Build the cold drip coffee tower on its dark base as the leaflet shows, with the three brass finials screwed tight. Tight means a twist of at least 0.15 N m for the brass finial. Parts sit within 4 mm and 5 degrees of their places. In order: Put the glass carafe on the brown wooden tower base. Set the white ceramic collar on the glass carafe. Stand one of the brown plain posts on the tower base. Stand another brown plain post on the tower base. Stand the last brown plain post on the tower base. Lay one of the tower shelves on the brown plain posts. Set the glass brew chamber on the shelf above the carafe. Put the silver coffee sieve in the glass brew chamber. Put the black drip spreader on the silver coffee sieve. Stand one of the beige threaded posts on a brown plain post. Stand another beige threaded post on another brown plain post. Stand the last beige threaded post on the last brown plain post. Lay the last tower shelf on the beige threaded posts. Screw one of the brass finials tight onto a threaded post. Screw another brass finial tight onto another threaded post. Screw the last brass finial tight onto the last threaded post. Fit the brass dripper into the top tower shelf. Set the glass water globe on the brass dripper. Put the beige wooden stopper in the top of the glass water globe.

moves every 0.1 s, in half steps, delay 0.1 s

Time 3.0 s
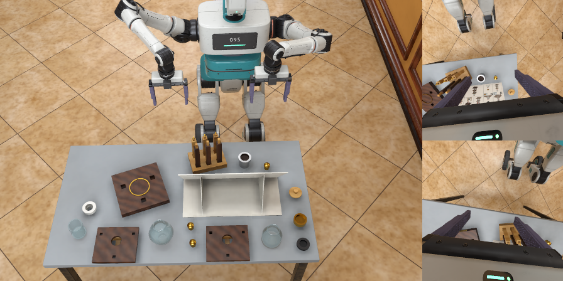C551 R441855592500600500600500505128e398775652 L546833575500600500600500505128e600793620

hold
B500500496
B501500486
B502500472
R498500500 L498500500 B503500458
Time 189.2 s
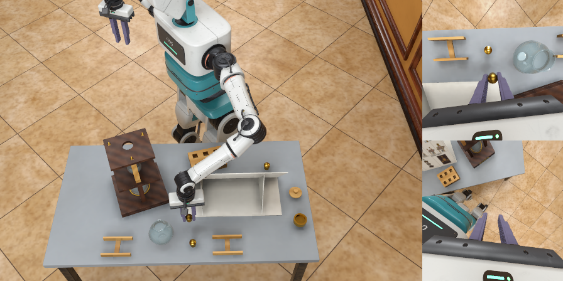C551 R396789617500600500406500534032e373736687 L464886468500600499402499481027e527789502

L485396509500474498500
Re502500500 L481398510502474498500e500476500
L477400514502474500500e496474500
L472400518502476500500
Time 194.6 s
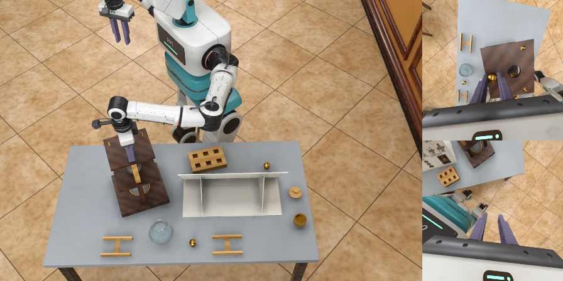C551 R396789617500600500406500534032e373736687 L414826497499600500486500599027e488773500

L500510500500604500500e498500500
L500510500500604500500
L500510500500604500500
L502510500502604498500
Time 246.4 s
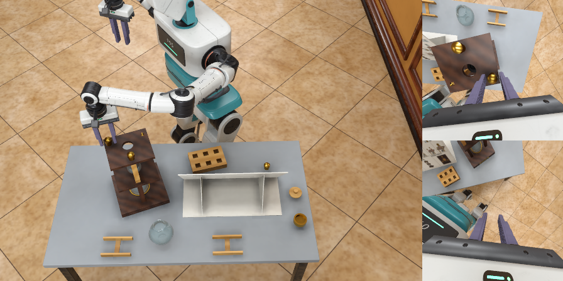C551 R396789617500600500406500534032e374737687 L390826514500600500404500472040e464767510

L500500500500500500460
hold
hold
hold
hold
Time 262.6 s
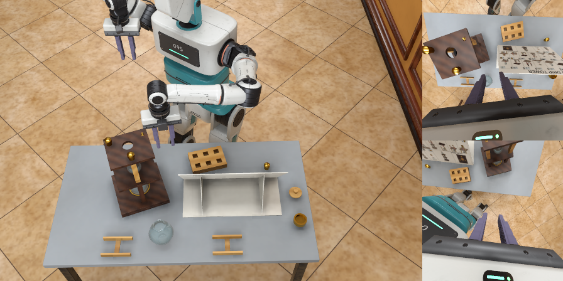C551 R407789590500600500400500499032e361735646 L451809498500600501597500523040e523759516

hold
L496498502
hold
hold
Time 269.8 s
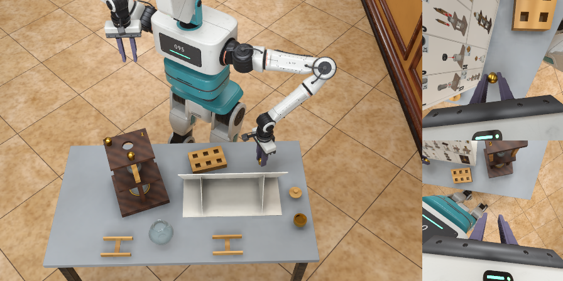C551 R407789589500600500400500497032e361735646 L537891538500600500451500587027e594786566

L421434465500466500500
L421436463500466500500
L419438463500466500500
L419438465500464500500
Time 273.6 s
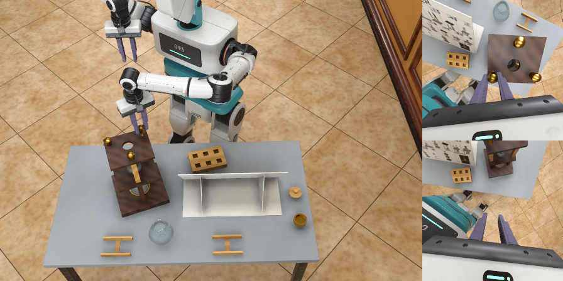C551 R407789589500600500400500497032e360735646 L421822526500600500415500448027e496760520

L500508500
L500508500
L500510500
L500510500
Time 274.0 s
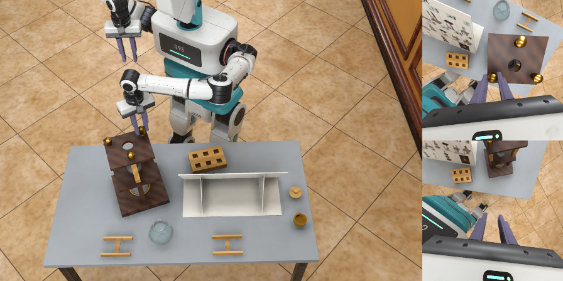C551 R407789589500600500400500497032e361735646 L421823526500600500415500448027e496761519

L500514498
L500518498
L500500500
hold
hold
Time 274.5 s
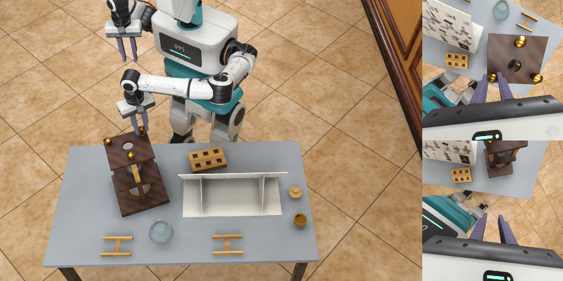C551 R407789589500600500400500497032e360735646 L421823526500600500415500448027e496761519

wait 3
L500502500
L500504500
L500506500
hold
hold
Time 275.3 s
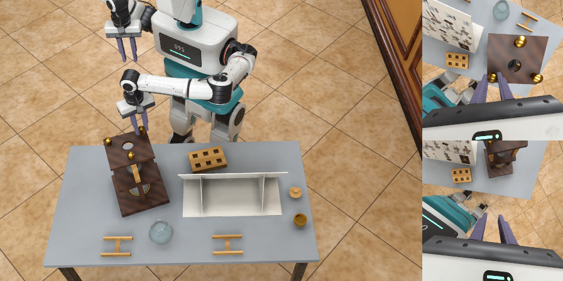C551 R407789589500600500400500497032e361735646 L421823526500600500415500448027e496761519

L500508498
L500508500
hold
L500500500
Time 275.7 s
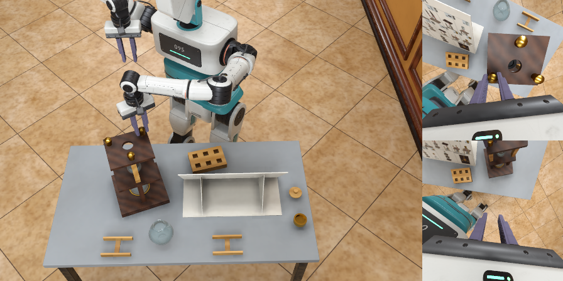C551 R407789589500600500400500497032e361735646 L421825526500600500415500448027e496761519

L500504500
L500510500
L500510500
L500510500
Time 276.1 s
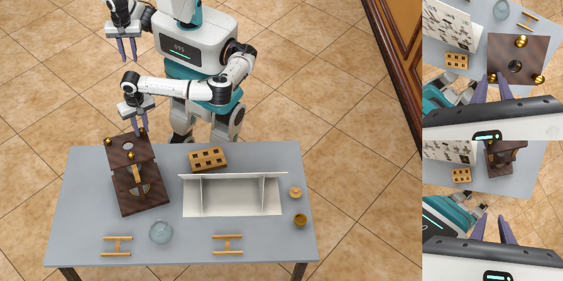C551 R407789589500600500400500497032e361735646 L421825526500600500415500448027e496762519

L500512500
L500514500500500498500
L500512500
hold
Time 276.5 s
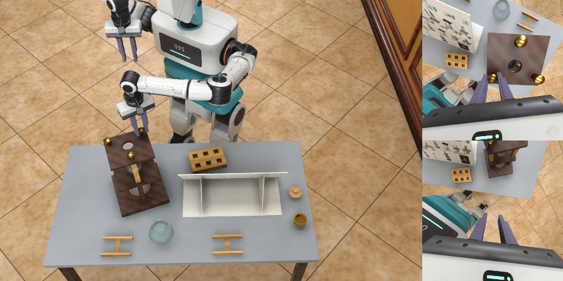C551 R407789589500600500400500497032e360735646 L420825526500600500415500448027e495762519

L502510498500500498500
hold
L500500500500500500500
hold
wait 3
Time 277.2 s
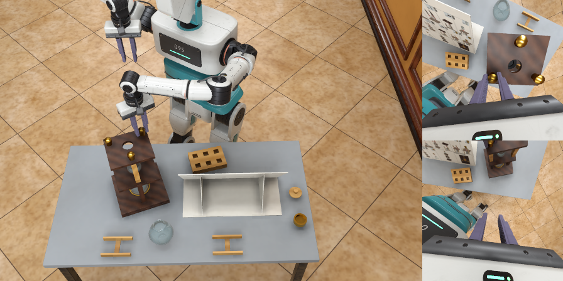C551 R407789589500600500400500497032e361735646 L420825526500600500415500448027e495762519

L500504500
L500506500500508500500
L500508500500544500500
L500508498500584500500
L500508498500602500500
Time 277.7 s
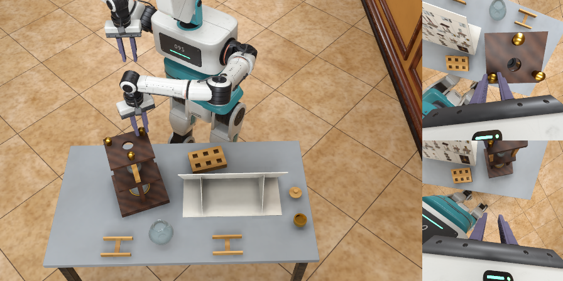C551 R407789589500600500400500497032e361735646 L420825526500600500405500469027e495763519

L498508500500604500500
L498508500500606500500
L500508500500606500500
L500508500500606500500
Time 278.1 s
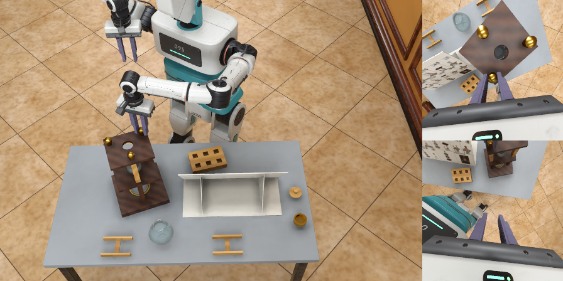C551 R407789589500600500400500497032e361735646 L420825526500600500407500538027e495766518

L500508500500606500500
L498508500500606500500
L498508500500604500500
L500508500500604500500
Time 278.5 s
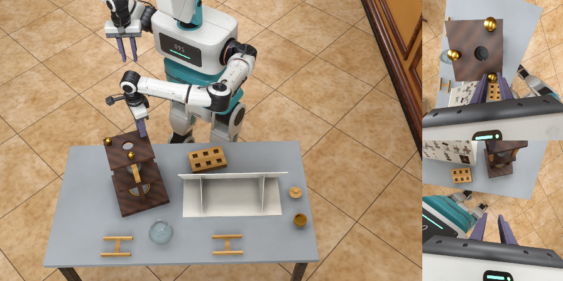C551 R407789589500600500400500497032e360735646 L420825526500600500473500596027e494769517

L500508500502606500500
L500508500502606500500
L498508500500606500500
L498508500500606500500
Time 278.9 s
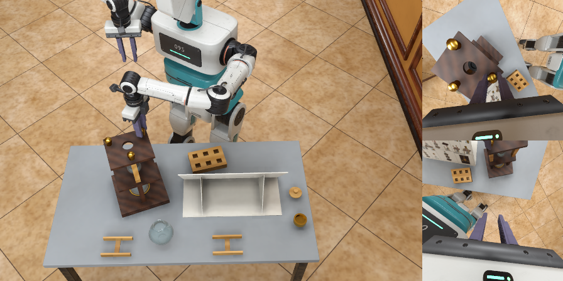C551 R407789589500600500400500497032e360735646 L420825526500600500550500586027e494772517

L500508500500606500500
L500508500500606500500e502506498
L500508500500606500500e498502500
L500508500500606500500
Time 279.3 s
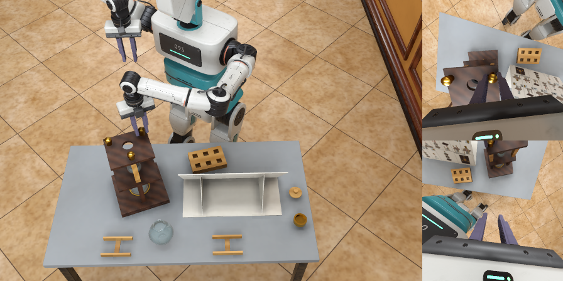C551 R407789589500600500400500497032e360735646 L420826526500600500597500523027e494772517

L500508500500604500500
L500508500500604500500
L500508500500606500500
L500508500500606498500
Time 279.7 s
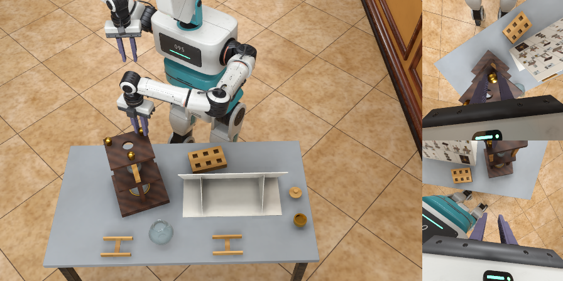C551 R407789589500600500400500497032e361735646 L420826526500600500584500446027e493774516

L500508500500606498500
L500508500500606500500
L500508500500598500500
L500508500500560500500
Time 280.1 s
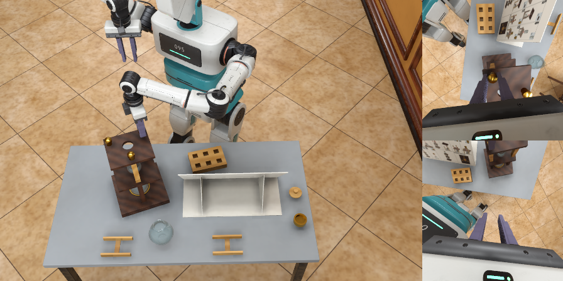C551 R407789589500600500400500497032e361735646 L420826526500600500529500404027e493775516

L500508500500522500500
hold
hold
L500500500
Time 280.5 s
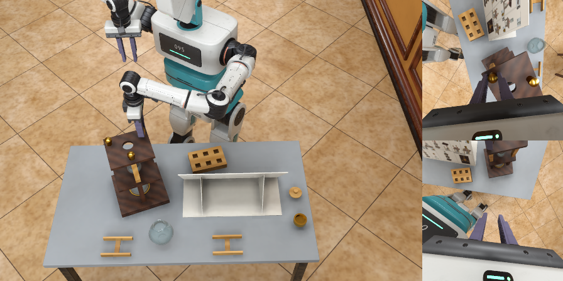C551 R407789589500600500400500497032e361735646 L420826526500600500502500400027e493776516

hold
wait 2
L500500500500500500515
L500500500500500500513
hold
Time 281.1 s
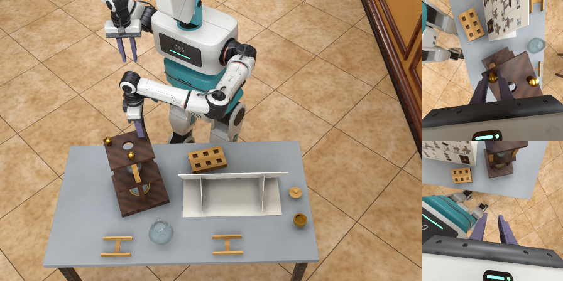C551 R407789589500600500400500497032e361735646 L420826526500600500502500400027e493776516

hold
L500500500500496500500
L500504500500462500500
L500506500500420500500
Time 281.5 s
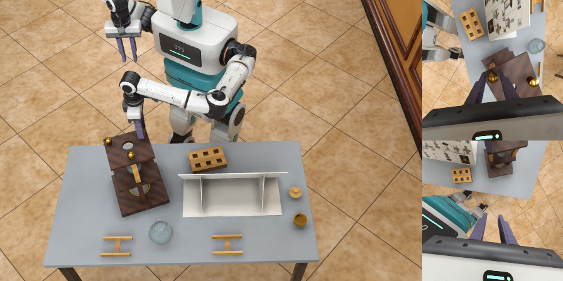C551 R407789589500600500400500497032e361735646 L420826526500600500515500401042e493776516

L500506500500400500500e504476502
L500502498500396500500
L500498498500394500500
L500498500502394500500
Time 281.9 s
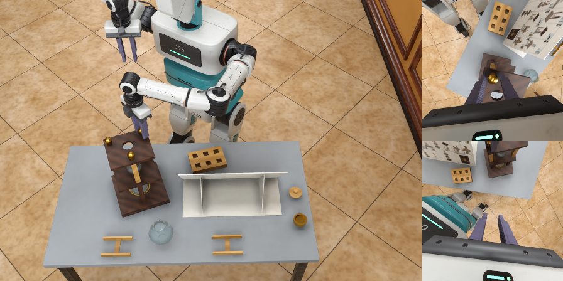C551 R407789589500600500400500497032e361735646 L420827526501600500574499433040e493772517

L498500502502394500500
L500500500500394500500e502486502
L500500500500394500500
L500498500500394500500
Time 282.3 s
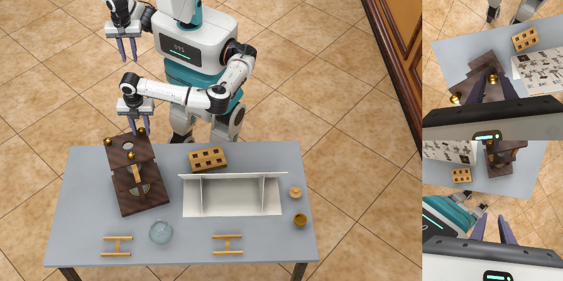C551 R407789589500600500400500497032e361736646 L420826526500600501598500519040e494770517

L500500500500394500500
L500500500500394500500
L500498500500394500500
L500498500500394500500
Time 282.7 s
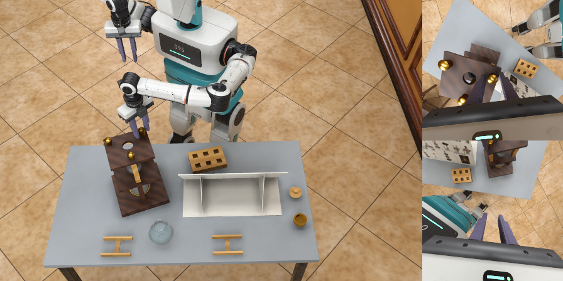C551 R407789589500600500400500497032e361736646 L420826526500600501561499579040e494768517

L500500500500394500500e504482504
L500500500500394500500
L500498500498394500500
L500500500500394500500
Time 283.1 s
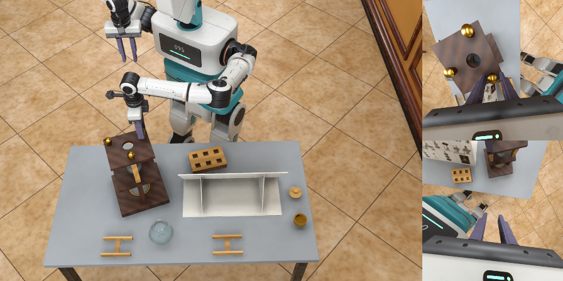C551 R407789589500600500400500497032e361736646 L420826526500600500474500597040e495764518

L500500500500394500500
L500498500500394500500
L500498500500394500500
L500500500500394500500
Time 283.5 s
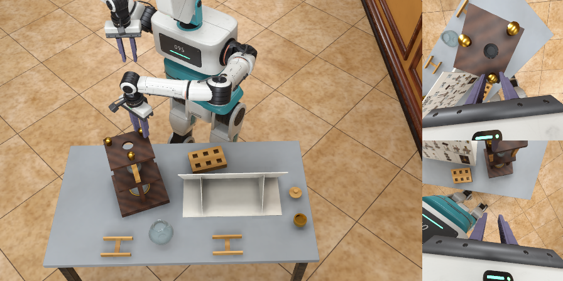C551 R407789589500600500400500497032e361736646 L420826526500600500412500547040e495761519

L500500500500394500500e499478508
L500498500500394500500
L500500500500394500500
L500500500500396500500
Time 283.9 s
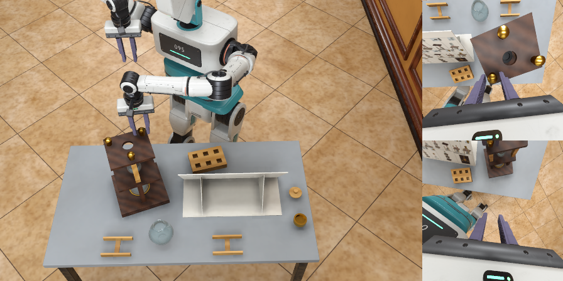C551 R407789589500600500400500497032e361735646 L420826526500600500406500467040e495757521

L500500500500396500500
L500498500500396498500
L500500502500424498500
L500500500500460500500
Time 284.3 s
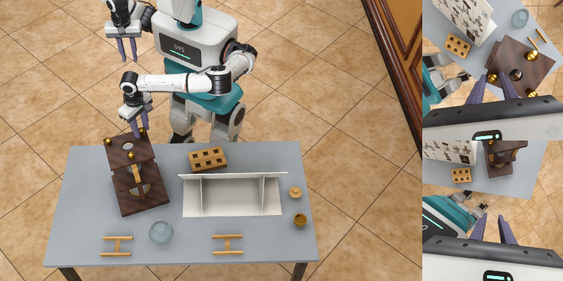C551 R407789589500600500400500497032e361735646 L420826526501600500447500415040e495754523

L500500500500484500500
hold
hold
L500500500500502500460
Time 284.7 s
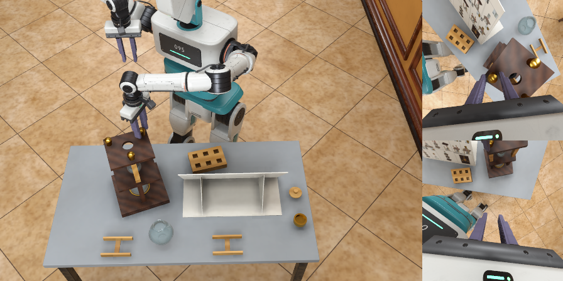C551 R407789589500600500400500497032e361735646 L420826526501600500457500410040e495753523

hold
hold
hold
hold
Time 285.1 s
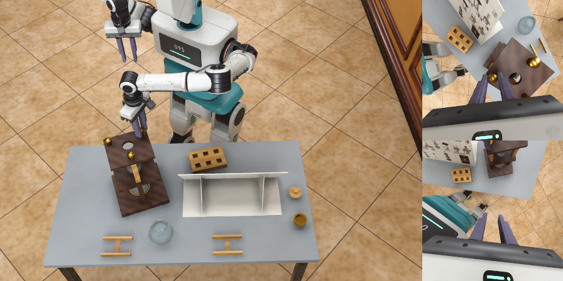C551 R407789589500600500400500497032e361735646 L420826526501600500457500410027e495753523

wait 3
L500504500
L500508500500506500500
L500508498500546500500
L500508498500588500500
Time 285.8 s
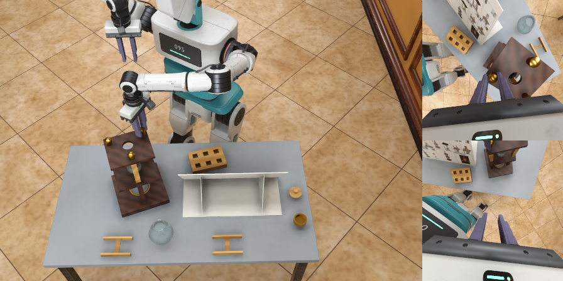C551 R407789589500600500400500497032e361735646 L420826526501600500444500417027e495754523

L500510498500604500500
L500510500500608500500e503516492
L500510500500610500500
L500510500500610500500
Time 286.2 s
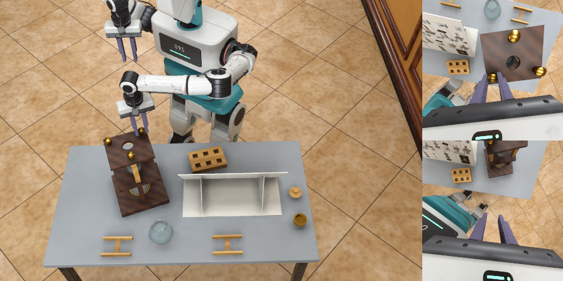C551 R407789589500600500400500497032e361735646 L420826526500600499403500474027e495757521

L500510498500608500500
L500510498502608500500
L500510500502610500500
L500510500500610500500
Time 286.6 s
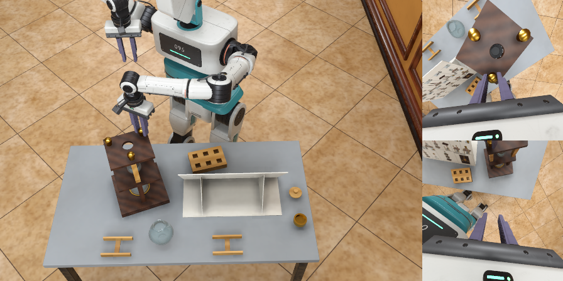C551 R407789589500600500400500497032e361736646 L420826526500600500416500554027e495761520

L500510500500608500500
L498510500502608500500
L498510500500610500500
L500510500500610500500e500512496
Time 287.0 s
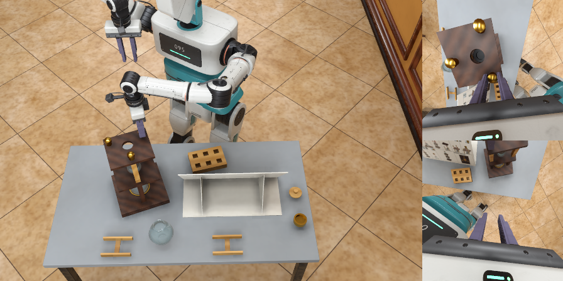C551 R407789589500600500400500497032e361736646 L420826526500600500483500598027e495765518

L500510500502608500500e500510496
L500510500500608500500
L500510500500610500500
L500510500500610498500
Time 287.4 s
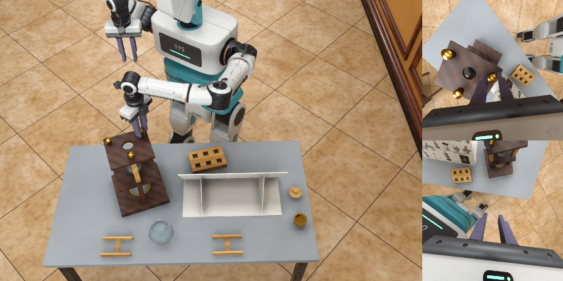C551 R407789589500600500400500497032e360735646 L420826526499600500561500579027e495767518

L498510500500608498500
L500510500500608500500
L500510500500610500500
L500510500500610500500
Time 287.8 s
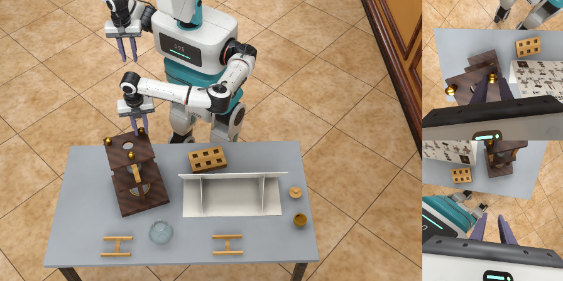C551 R407789589500600500400500497032e360735646 L420826526500600501600500498027e494770517

L500510502500610500500
L500510500500610500500
L500510500500608500500
L500510500500608500500
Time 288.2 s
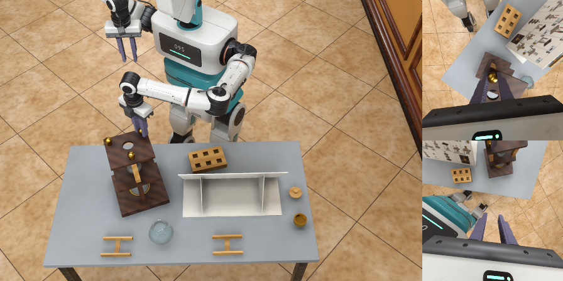C551 R407789589500600500400500497032e360735646 L420826526500600500573500432027e494772517

L500510500500610500500
L500510500500602500500
L500510500500562500500
L500510500500522500500
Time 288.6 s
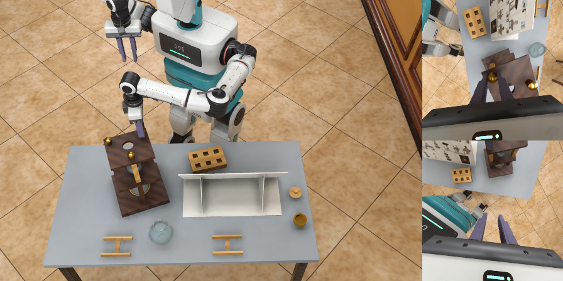C551 R407789589500600500400500497032e360735646 L420826526500600500507500400027e493774517

hold
hold
L500500500
hold
hold
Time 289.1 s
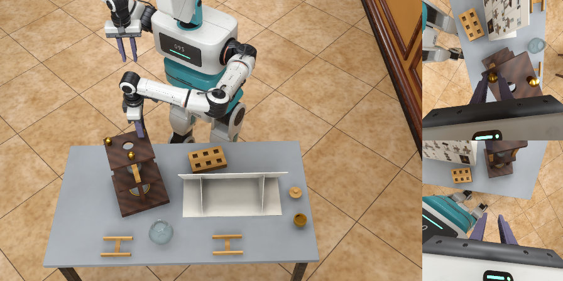C551 R407789589500600500400500497032e360735646 L420826526500600500502500400027e493774517

hold
L500500500500500500515
L500500500500500500513
hold
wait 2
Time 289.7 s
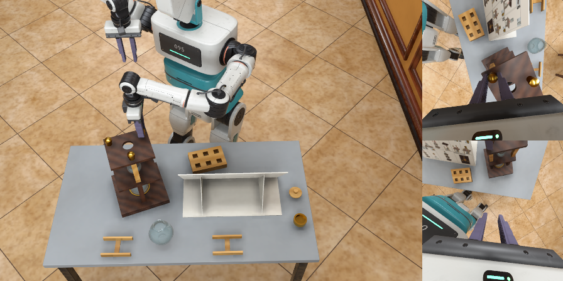C551 R407789589500600500400500497032e360735646 L420826526500600500502500400033e493774517

hold
hold
L500502500500488500500
L500502500500470500500
L500500500500442500500
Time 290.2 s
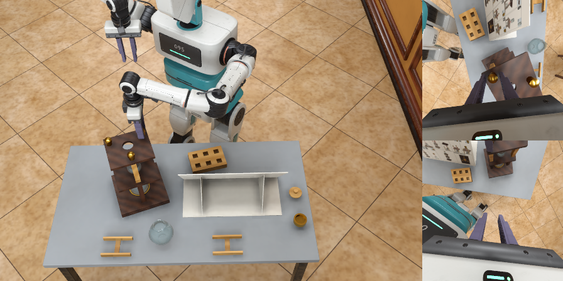C551 R407789589500600500400500497032e360735646 L420826526500600500510500400040e493774517

L500498500500416500500
L500500500500404500500
L500500500500400500500
L500500500500400500500
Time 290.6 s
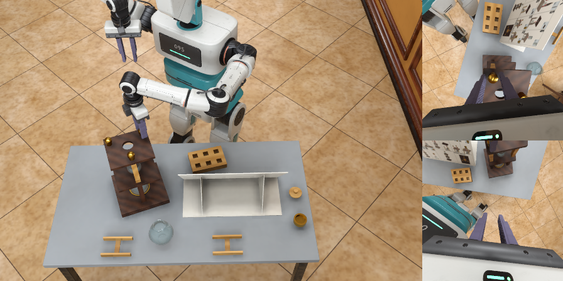C551 R407789589500600500400500497032e360735646 L420826526500600500560500420040e493773517

L500500500500400500500
L500500500500400500500
L500500500500400500500
L500500500500398500500
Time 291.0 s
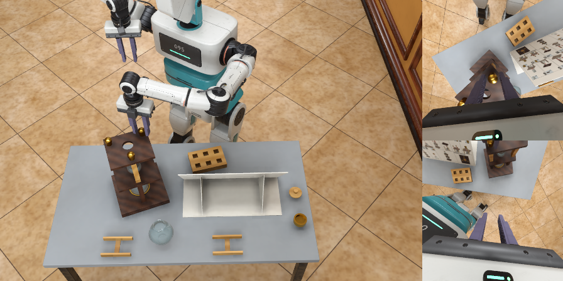C551 R407789589500600500400500497032e360735646 L420826526500600500599500485040e493772517

L500500500500398500500e502486502
L500500500500400500500
L500500500500400502500
L500500500500400502500
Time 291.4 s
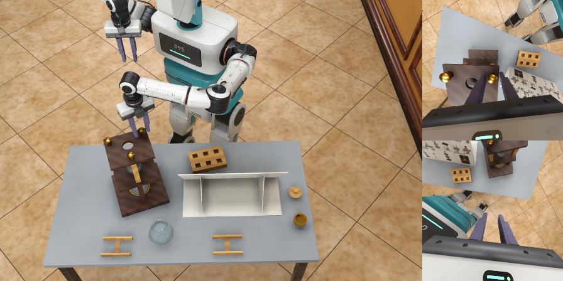C551 R407789589500600500400500497032e360735646 L420826526500600500581500559040e494770517

L500500500500400500500
L500500500500400500500
L500500500500400500500
L500500500500400500500e504482504
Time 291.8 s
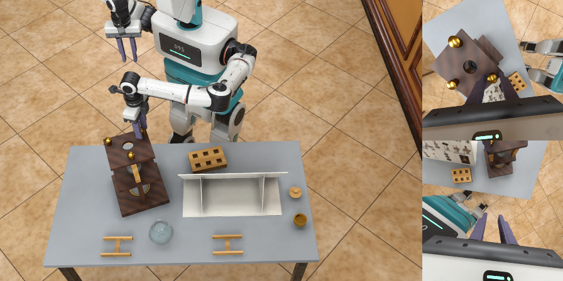C551 R407789589500600500400500497032e360735646 L420826526500600500516500599040e495768517

L500500500500402500500
L500500500500428500500
L498500500500462500500
L500500500500486500500
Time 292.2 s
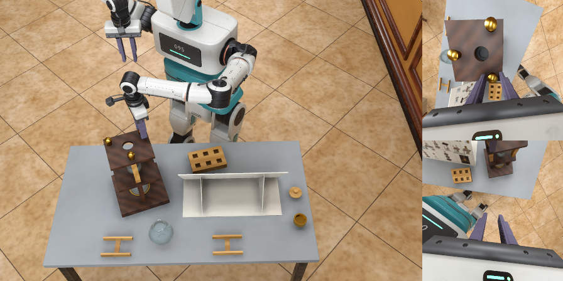C551 R407789589500600500400500497032e360735646 L420826526500600500447500585040e495765518

hold
L500500500500500500500
L500500500500500500460
hold
L500500500
hold
